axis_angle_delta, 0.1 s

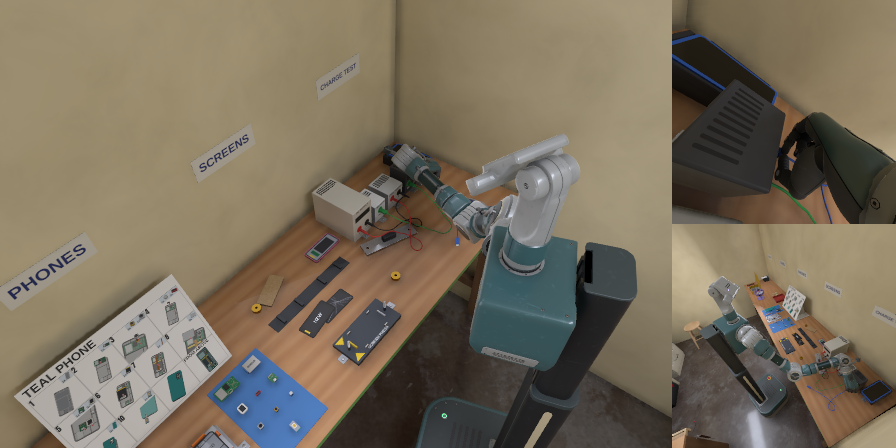R 365 -684 42, -9 -5 -99, -45 -89 9, 0, tips 17 37 106, 19 52 108, 7 44 67, -10 42 60, -21 40 55. Base. Camera 125 632 1226, 29 -63 -72, -93 -35 -7

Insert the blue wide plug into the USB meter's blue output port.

position: 0.3 -0.1 -0.1; rotation: -0.42 -0.91 0.00 1.5; thumb: 0.0 0.4 -0.2; index: 0.1 -0.4 -0.2; middle: 0.0 0.0 0.0; ring: 0.0 0.0 -0.1; little: 0.1 0.0 0.0
base: 0.0 0.0 0.0
